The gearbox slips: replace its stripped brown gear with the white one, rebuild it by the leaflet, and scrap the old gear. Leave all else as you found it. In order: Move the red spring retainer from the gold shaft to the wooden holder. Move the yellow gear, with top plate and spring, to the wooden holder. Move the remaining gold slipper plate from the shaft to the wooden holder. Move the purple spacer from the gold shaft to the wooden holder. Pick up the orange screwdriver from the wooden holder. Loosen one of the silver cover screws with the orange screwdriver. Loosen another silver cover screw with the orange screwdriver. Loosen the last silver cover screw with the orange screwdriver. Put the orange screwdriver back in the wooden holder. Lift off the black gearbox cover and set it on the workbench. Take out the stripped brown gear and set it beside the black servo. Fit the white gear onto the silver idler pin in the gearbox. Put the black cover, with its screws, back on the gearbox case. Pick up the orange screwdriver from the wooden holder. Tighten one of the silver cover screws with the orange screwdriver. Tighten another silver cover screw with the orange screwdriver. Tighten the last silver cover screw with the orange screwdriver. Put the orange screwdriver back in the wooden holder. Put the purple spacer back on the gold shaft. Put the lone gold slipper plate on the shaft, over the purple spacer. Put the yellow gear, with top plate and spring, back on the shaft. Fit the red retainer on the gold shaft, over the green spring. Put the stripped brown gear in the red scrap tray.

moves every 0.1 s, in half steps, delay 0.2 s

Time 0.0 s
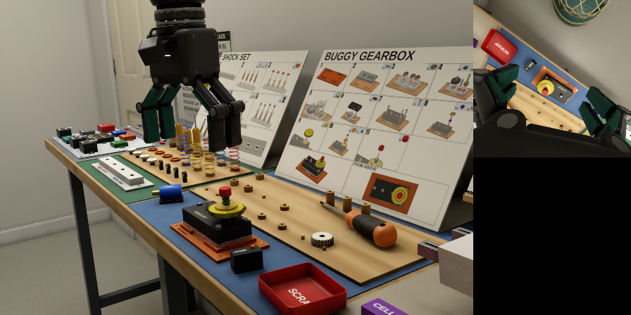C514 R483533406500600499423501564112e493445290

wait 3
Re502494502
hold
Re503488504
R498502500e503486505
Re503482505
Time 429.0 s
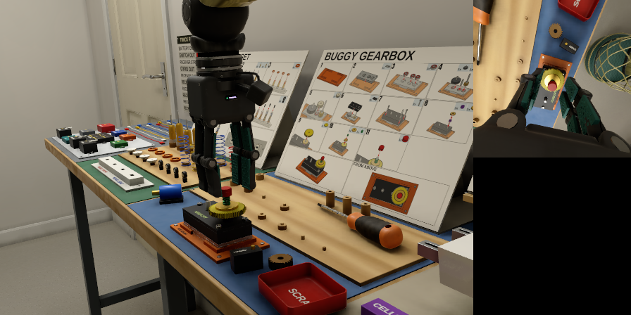C514 R493547415500600500414500449042e531431316

R544514465498578500500e507496466
R540514465498580500500e506494468
R538514466500580500500e504494471
R538516468500582500500e504494471
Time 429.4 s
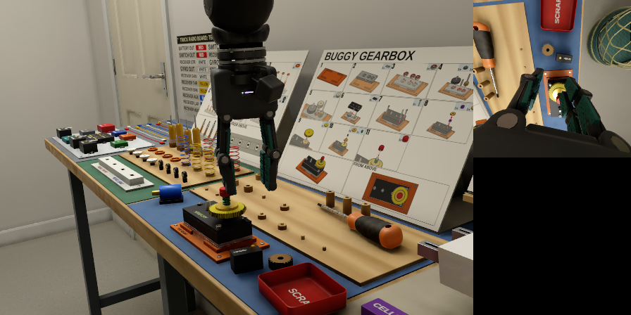C514 R502546407500600500400500490042e533429307

R537524470500584500500e504498479
R528534476498582500500e502500491
R517544484498580500500e500504508
R507544494500566498500e498508521
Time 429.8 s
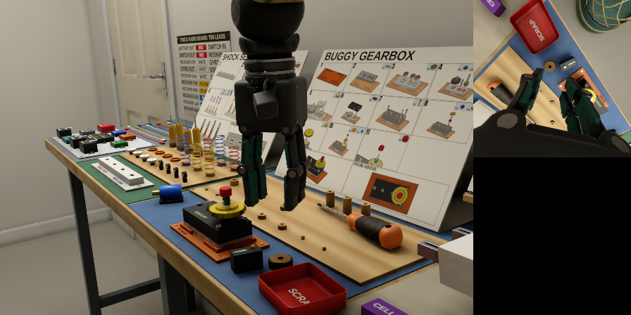C514 R511551400500600500417499556042e534428301

R502536500500544498500
R500526500500522500500
R500516498500508500500
hold
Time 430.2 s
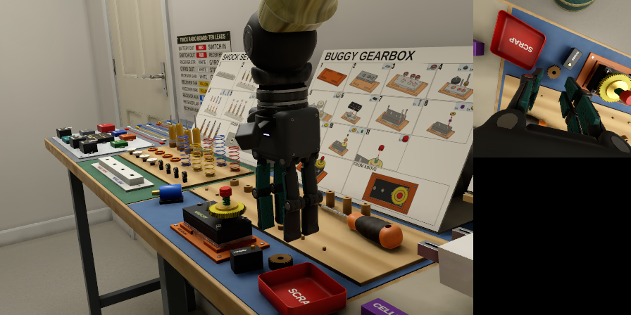C514 R513559398500600500447500585042e534430305

R498500500
hold
hold
hold
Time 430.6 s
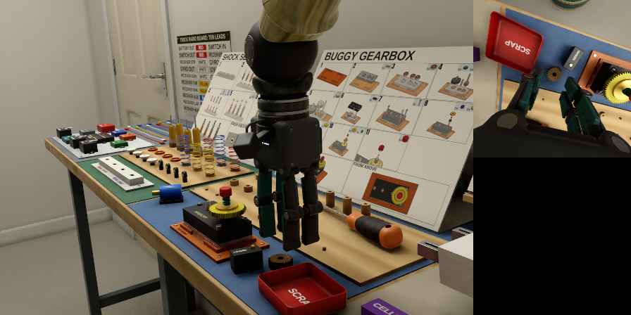C514 R513561398500600500449500586042e533430305

R500514502
R500526502
R500532502e504522511
R500530502
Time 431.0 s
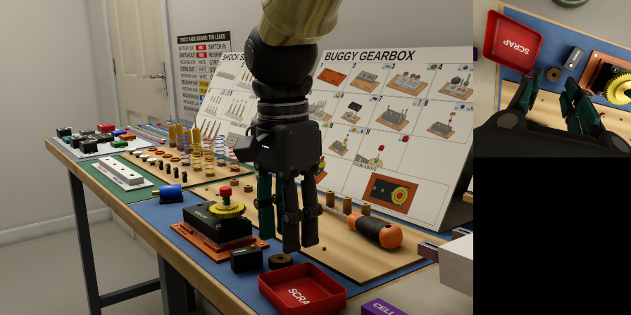C514 R513564398500600500449500586042e534431307

R498524500
R498512500
hold
hold
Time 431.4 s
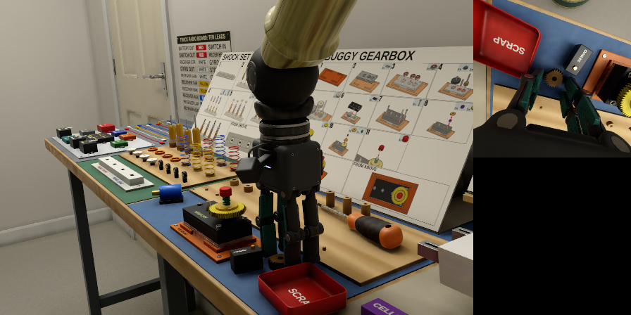C514 R513569399500600500449500586042e534434308

hold
R500500500500500500479
hold
hold
hold
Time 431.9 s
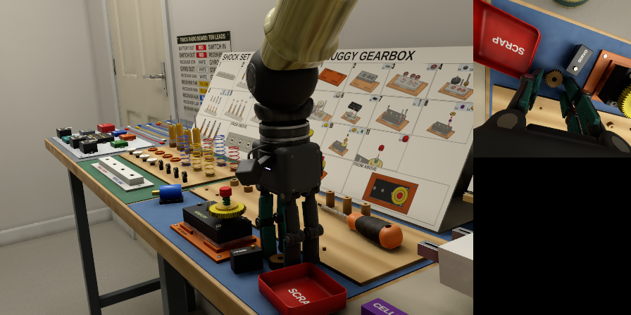C514 R513569399500600500449500586034e534434308

hold
hold
R498484500
R498456500
R499434484500504500500e498468460
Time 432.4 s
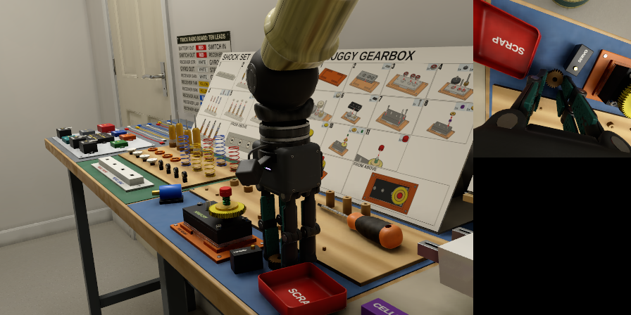C514 R513569399500600500449500586028e534434308

R501430455500510500500e502464430
R505444425500514500500e504468409
R507468407500516502500e506478399
R506492411498514502500e506494411
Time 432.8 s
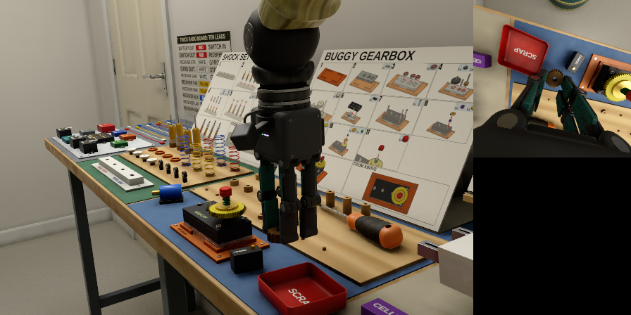C514 R513554390501600501454500589028e534426294

R503508436498510500500e504502442
R501514465
R499512486
R500504498
